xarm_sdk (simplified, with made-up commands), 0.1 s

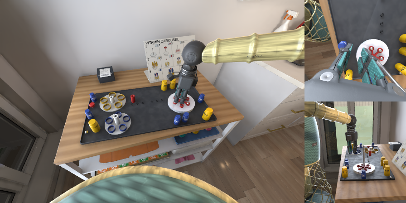R 594 17 948, -1 7 -100, 100 8 0, 28. Camera 128 23 1372, 67 20 -71, 29 -96 0
arm.set_servo_cartesian([593.7, 16.6, 947.9, -179.9, -4.1, 94.4])
arm.set_gripper_position(210)

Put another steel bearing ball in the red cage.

arm.set_servo_cartesian([566.2, 62.7, 955.4, -179.2, -5.5, 96.3])
